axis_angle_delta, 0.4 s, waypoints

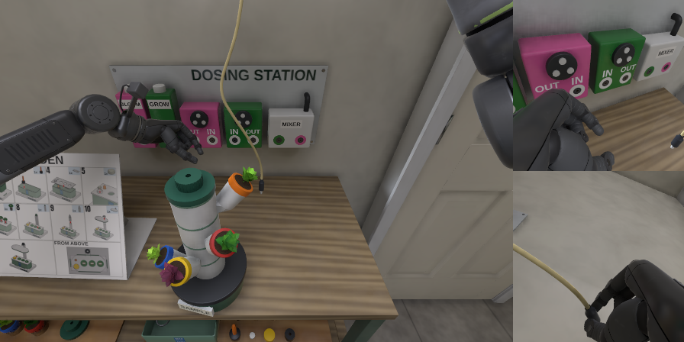R 643 9 643, 95 13 -27, -7 97 22, 3, tips 15 33 124, 16 57 126, 6 45 62, -10 43 56, -22 42 51. L 612 154 224, -14 -65 -75, -98 17 3, 12, tips 15 -28 124, 15 -66 125, 6 -43 74, -10 -40 67, -21 -39 60. Base. Head 0 33. Camera 123 1 550, 79 0 -61, 0 -100 0

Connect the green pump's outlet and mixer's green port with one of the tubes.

right position: 0.0 -0.1 0.0; gripper: 0.0; thumb: 0.2 1.3 -0.4; index: 0.1 -1.1 -0.4; middle: 0.0 0.0 0.0; ring: 0.0 0.0 0.0; little: 0.0 0.0 0.0
left position: -1.7 -13.8 -5.9; rotation: -0.15 0.20 -0.97 20.0; gripper: 1.7; thumb: 0.0 0.3 0.0; index: 0.0 -0.3 0.0; middle: 0.0 0.0 -0.1; ring: 0.0 0.0 0.0; little: 0.0 0.0 -0.1
base: 0.0 0.0 0.0
head: 0.1 -0.2
